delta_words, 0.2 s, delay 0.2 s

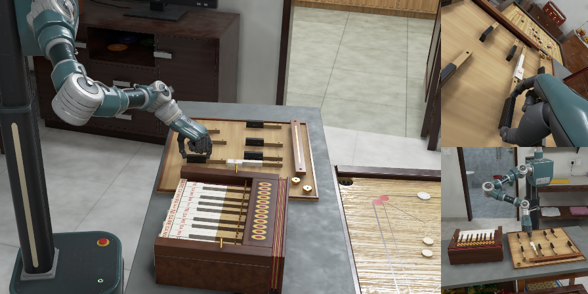R -52 924 1601, 5 100 -1, 99 -5 -13, 34, tips 16 14 124, 22 83 126, 6 44 75, -10 40 66, -21 39 59. Base. Camera 960, 1 49 87, 100 -2 0

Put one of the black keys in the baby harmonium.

R up 2 close 15t501509499i500492499m500500500r500501500l500500500 B500500500
